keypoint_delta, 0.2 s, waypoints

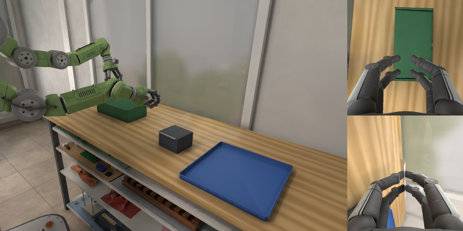R -83 326 1062, 60 38 70, 25 -92 29, 0, tips 19 -5 145, 18 5 146, -18 5 146, -18 -5 146. L -365 328 1397, 33 91 -24, -60 0 -80, 20, tips 19 18 147, 18 -18 147, -18 -17 146, -18 18 147. Base. Camera 508, 1 36 93, 100 -3 0

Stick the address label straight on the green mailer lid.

R473498547497502500497502500t500518489i500470480m500469480r500531479 L501500500497500496502500503t500500500i500500500m500500500r500500500 B500500500
